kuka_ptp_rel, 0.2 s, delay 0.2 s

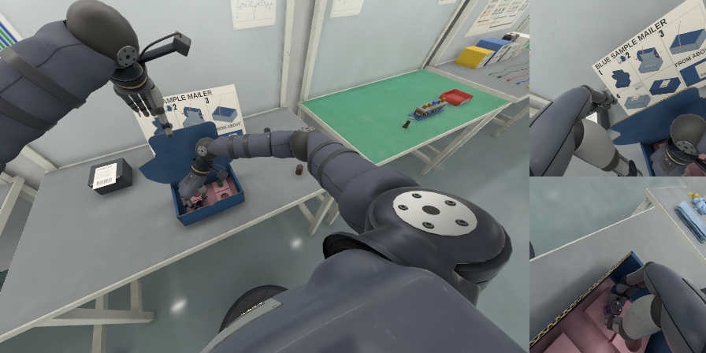R joints 67 25 -86 74 105 -58 -63, 532 -27 839, 0 0 -100, -18 98 0, 16, tips 15 29 125, 24 60 126, 7 60 126, -10 43 56, -22 42 51. L joints 95 8 -72 84 57 -98 68, 587 -45 1156, 0 0 -100, -100 0 0, 96, tips 15 12 123, 21 -106 124, 4 -106 125, -13 -107 122, -28 -104 102. Torso joints 715. Base. Camera 113 -43 1420, 52 -35 -78, -56 -83 0

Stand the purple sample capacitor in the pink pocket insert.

R: PTP_REL {A1 1.80, A2 1.06, A3 0.49, A4 2.30, A5 0.26, A6 -1.24, A7 2.04}
R: GRIP(29.6)
R: SET_thumb({thumb_x -0.1, thumb_y -6.4, thumb_z 0.3})
R: SET_index({index_x 0.0, index_y 7.0, index_z 0.3})
R: SET_middle({middle_x 0.0, middle_y 7.4, middle_z 0.3})
R: SET_ring({ring_x 0.1, ring_y -0.1, ring_z 1.6})
R: SET_little({little_x 0.3, little_y -1.0, little_z 2.0})
L: PTP_REL {A1 -0.02, A2 0.03, A3 -0.01, A4 0.10, A5 -0.01, A6 -0.02, A7 0.07}
